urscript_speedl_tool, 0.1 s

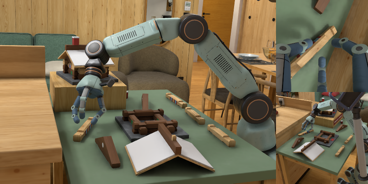R -155 376 1081, -8 77 -63, -91 -31 -27, 46, tips 0 -31 146, 27 15 147, -27 16 146. Base. Camera 426, 1 25 97, 100 -6 0

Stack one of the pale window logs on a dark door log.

speedl(in_tool([-0.027, -0.019, 0.044, 0.00, 0.00, 0.00]), a=5)
rq_move(172)
set_thumb([0.000, 0.000, 0.000])
set_index([0.000, 0.000, 0.000])
set_middle([0.000, 0.000, 0.000])
set_base([0.000, 0.000, 0.00])
